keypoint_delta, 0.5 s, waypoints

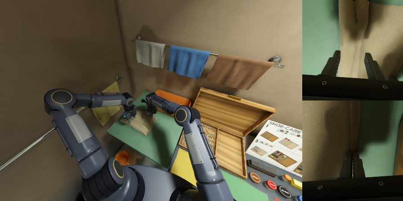R 4 719 520, 0 100 1, 50 0 87, 2. L -150 667 455, 0 100 1, 50 -1 87, 47. Base. Head 15 45. Camera 736, 0 71 70, 100 0 0

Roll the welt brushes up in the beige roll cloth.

R500500500498500497502500505 L511493579498500494504500505 B500500500 E501500
